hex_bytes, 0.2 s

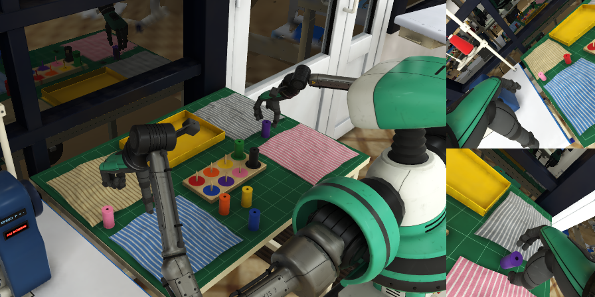R 184 901 1483, 0 100 -1, -69 1 72, 51, tips 15 14 125, 24 80 126, 7 80 125, -10 40 66, -22 39 59. L -160 676 808, 0 100 0, 68 0 -73, 96, tips 15 12 123, 23 -106 124, 6 -106 125, -10 -40 66, -21 -39 60. Base. Camera 1764, 2 57 82, 100 -4 0

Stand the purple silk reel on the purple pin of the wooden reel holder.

80180488580080080076C800800800800800800800800800800800800800800800800800800800800800000800800800800800800800800800800800800800800800800800800
